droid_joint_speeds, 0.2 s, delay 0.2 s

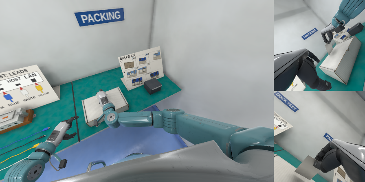R joints 42 -2 -84 76 129 60 -80, 511 143 177, 72 27 -64, 63 13 76, 0, tips 15 37 123, 21 49 124, 4 51 124. L joints -36 30 8 128 36 -19 -8, 356 287 137, 51 -13 -85, -82 21 -53, 51, tips 15 -2 124, 15 -92 126, 7 -44 74. Torso joints 404. Base. Head -12 50. Camera 114 -15 656, 63 -13 -77, -20 -98 0

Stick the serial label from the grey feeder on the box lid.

[-0.10, 0.00, -0.04, -0.08, -0.16, 0.01, 0.20, 1.00, 0.000, 0.000, 0.000, 0.000, 0.000, 0.000, 0.000, 0.000, 0.000, 0.00, -0.01, 0.00, 0.01, -0.01, 0.00, 0.00, 0.47, 0.000, 0.000, 0.000, 0.000, 0.000, 0.000, 0.000, 0.000, 0.000, 0.000, 0.000, 0.000, 0.00, 0.00, 0.00]
